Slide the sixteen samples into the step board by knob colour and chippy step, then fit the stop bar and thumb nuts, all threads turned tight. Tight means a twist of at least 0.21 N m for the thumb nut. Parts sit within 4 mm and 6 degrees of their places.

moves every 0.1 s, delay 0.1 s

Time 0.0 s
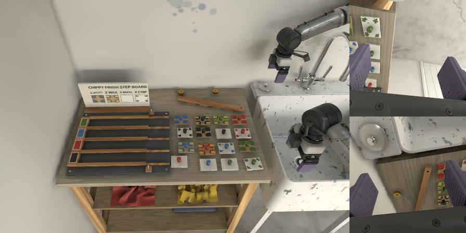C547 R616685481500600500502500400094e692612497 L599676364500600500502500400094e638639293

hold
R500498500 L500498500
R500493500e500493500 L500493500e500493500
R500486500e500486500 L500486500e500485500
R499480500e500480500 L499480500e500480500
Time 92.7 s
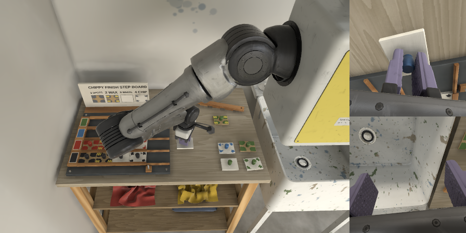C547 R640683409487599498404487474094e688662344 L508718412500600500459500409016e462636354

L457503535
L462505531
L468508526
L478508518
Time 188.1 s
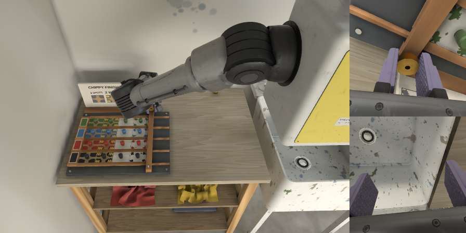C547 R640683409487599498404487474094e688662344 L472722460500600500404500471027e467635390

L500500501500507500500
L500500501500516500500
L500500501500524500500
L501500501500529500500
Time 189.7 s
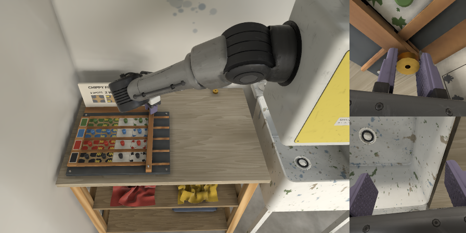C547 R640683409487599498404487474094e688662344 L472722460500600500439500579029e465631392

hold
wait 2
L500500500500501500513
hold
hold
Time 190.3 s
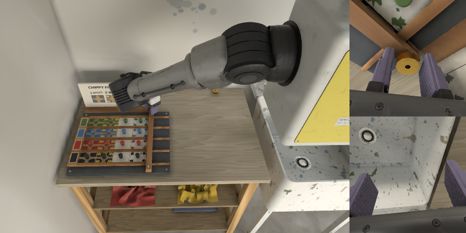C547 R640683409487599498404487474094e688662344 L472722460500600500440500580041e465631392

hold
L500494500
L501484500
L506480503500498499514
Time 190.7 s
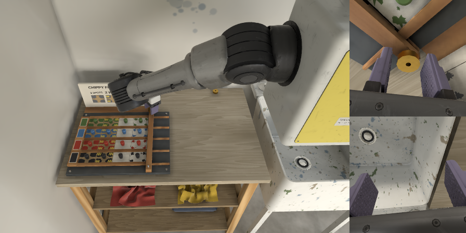C547 R640683409487599498404487474094e688662344 L472720460500600500440500580042e464631392

L517484508501494498500
L531491515502490498500
L542499519503486497500e513510514
L549504523503484497500
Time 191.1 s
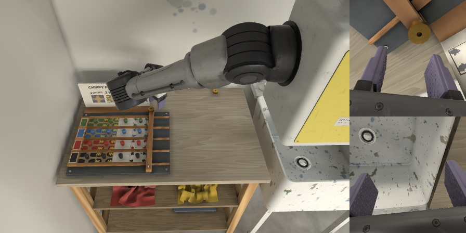C547 R639683409487599498404487474094e688662344 L482714465502600502431500573056e464629392

L550505524503483497500
L551505524504483497500
L551505523505483497500
L551504524505483497500
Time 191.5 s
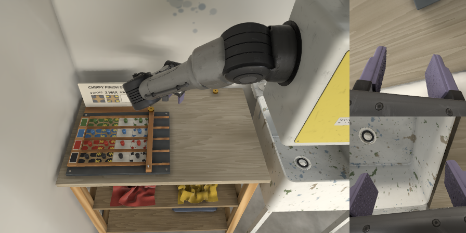C547 R640683409487599498404487474094e688662344 L504716475505599509415500553056e474637400

L551504525504483498500
L550504525504483498500
L550504524505483499500
L550505523505483499500
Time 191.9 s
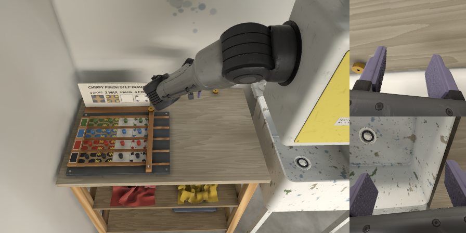C547 R640683409487599498404487474094e688662344 L526718486505598517404500529056e489645407

L550505524505483499500
L547504523505484499500
L541503520505486500500
L531502515504489500500
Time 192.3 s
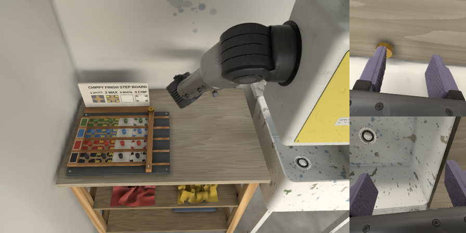C547 R640683409487599498404487474094e688662344 L547720496502597525400500505056e508650415

L521501510502493500500
L510501505501497500500
hold
L500500500
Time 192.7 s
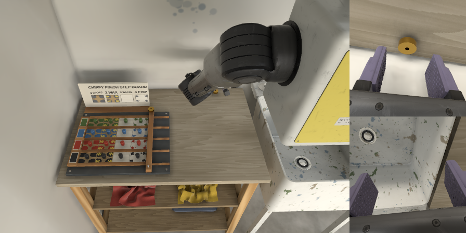C547 R640683409487599498404487474094e688662344 L555721500499596527400500496056e519650419

hold
hold
L500512503500500500488
L500523506
L501523507
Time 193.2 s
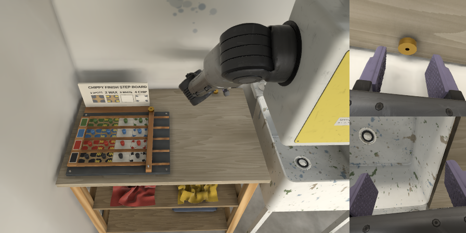C547 R639683409487599498404487474094e688662344 L555723500499596527400500496056e520650419

L501516505
L500509502
hold
hold
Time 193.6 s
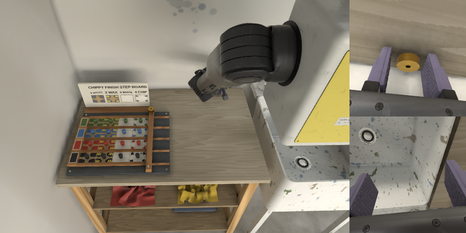C547 R640683409487599498404487474094e688662344 L555730502499596527400500496044e528649422

L499500500500501500472
L499500500
hold
hold
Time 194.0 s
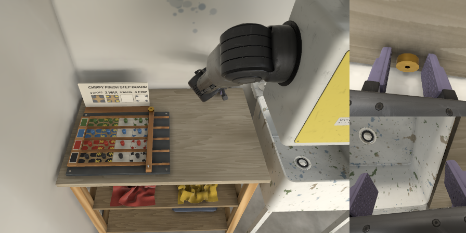C547 R640683409487599498404487474094e688662344 L555730502499596527400500497039e528649422

hold
hold
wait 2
L500490498
L500479494e478502494
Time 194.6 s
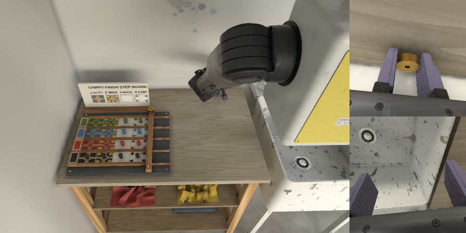C547 R640683409487599498404487474094e688662344 L555730502499596527400500497029e527649422

L499470490500499500500e470502490
L497466485500498500500
L490473477500494500500
L481485469500490500500
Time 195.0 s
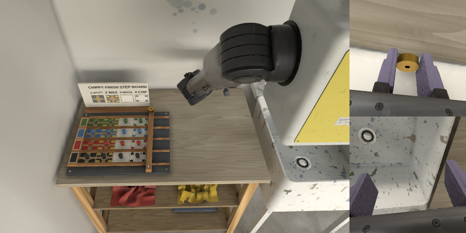C547 R640683409487599498404487474094e688662344 L554718498499596528400500495029e516650418

L473495461499486500500
L469500457499484500500
L468501456500483500500
L467501456500483500500e469503462
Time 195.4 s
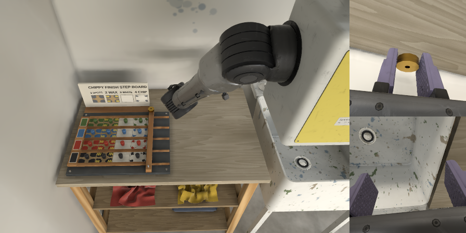C547 R640683409487599498404487474094e688662344 L544714482494596527403500476029e501654404

L467501456500483500500e470500462
L468501456500484500500e473499462
L468501455499483500500
L468501456500483500500
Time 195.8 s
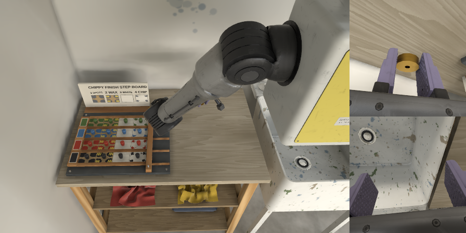C547 R640683409487599498404487474094e688662344 L530714463487596524412500452029e488654387

L468501456500483500500
L468501455500483501500
L468501456499484501500
L468501456499484500500e478483465
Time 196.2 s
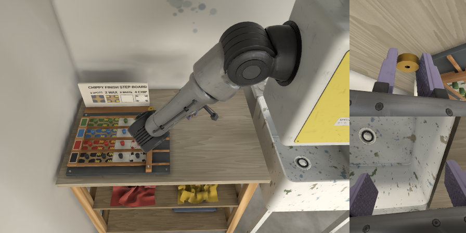C547 R640683409487599498404487474094e688662344 L515715443481596520428500431029e478651369

L468500456500483500500e478480465
L468500455500483500500e480478465
L469501455500483500500e482476466
L469501456500483500500
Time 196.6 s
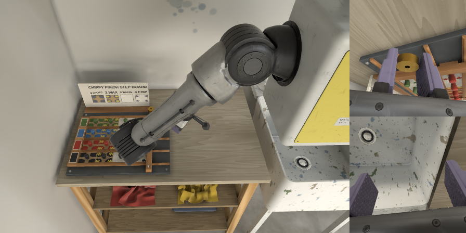C547 R640683409487599498404487474094e688662344 L501715424477596514447500415029e469643353

L469501456500483500500
L469500455500484500500
L468500455499484500500
L469500457499484500500e488470477
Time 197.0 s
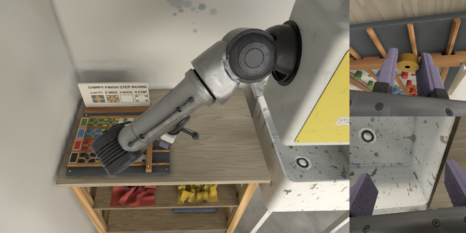C547 R640683409487599498404487474094e688662344 L488715404474596508471500404029e462631339

L472500461500485501500e490473480
L477500467500487501500
L484500477500491500500
L491500487500495500500
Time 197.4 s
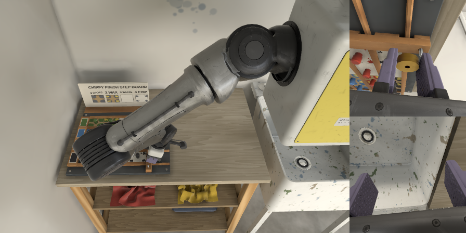C547 R640683409487599498404487474094e688662344 L475715387472596502493500400029e458619330

L496500494
hold
hold
hold
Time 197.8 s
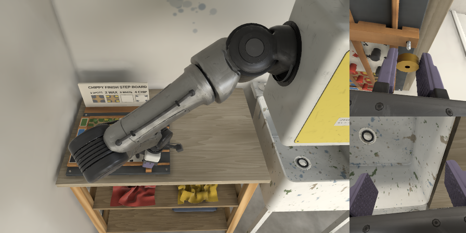C547 R640683409487599498404487474094e688662344 L473715383472596501497500400029e458617328

L500502500
L500504500
L500505500
L500506500
L500506500
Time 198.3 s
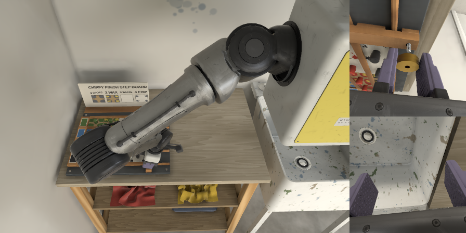C547 R640683409487599498404487474094e688662344 L473716383472596501497500400029e458618328

L500505500
L500505500
L500505500
L501505500
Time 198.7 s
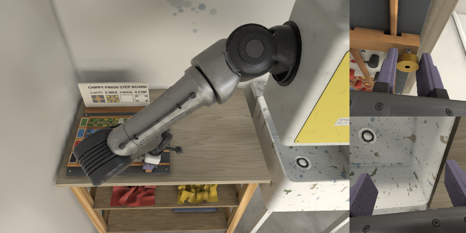C547 R640683409487599498404487474094e688662344 L473719383472596501497500400029e460620328

L500504500
L500502500
hold
hold
L500500500
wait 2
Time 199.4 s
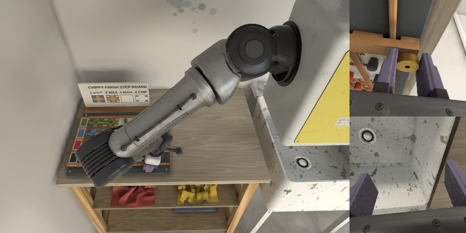C547 R640683409487599498404487474094e688662344 L473720383472596501497500400029e460622327

hold
L500500500500500500510
L500500500500500500507
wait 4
L500501500500499499500
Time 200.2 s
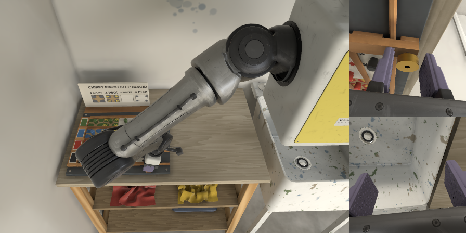C547 R640683409487599498404487474094e688662344 L473720383472596501497500400036e460622327

L500502500500496497500
L500502500500492495500
L500502500500489493500
L500502500501487491500
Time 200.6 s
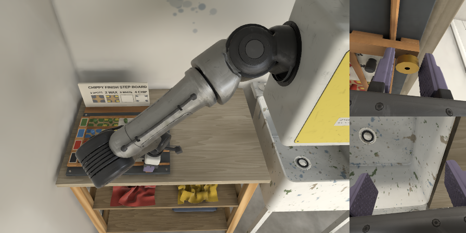C547 R640683409487599498404487474094e688662344 L473721383476597499503500400036e461622327

L500501500502485489500
L500501500502485489500
L500501500502487491500
L500501500502490493500
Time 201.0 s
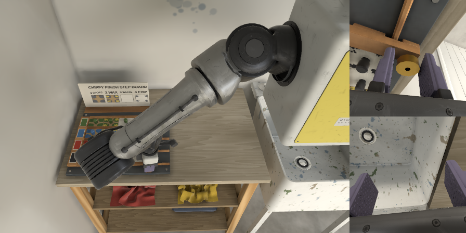C547 R640683409487599498404487474094e688662344 L473721383492600498524500403036e460621326

L500501500502493495500
L500500500501496497500e498497501
L500500500
hold
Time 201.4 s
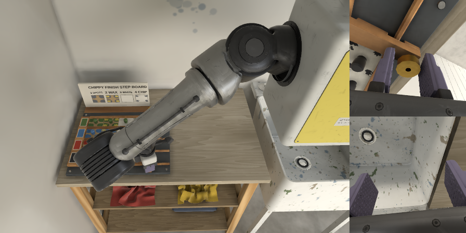C547 R640683409487599498404487474094e688662344 L473722383500600500535500407036e460620325

hold
L500500500500500500482
hold
hold
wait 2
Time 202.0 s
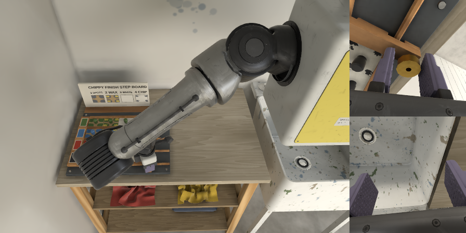C547 R640683409487599498404487474094e688662344 L473722384500600500536500407034e460620325

hold
L500500501500502500500
L500500500500506500500
L500500501500516500500
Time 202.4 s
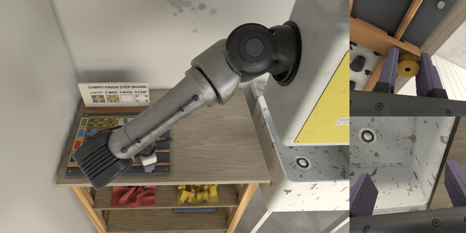C547 R640683409487599498404487474094e688662344 L473722383500600500535499406027e460619326

L500500501500534500500
L500500501501547500500
L500500501500552500500
L500500500500553500500
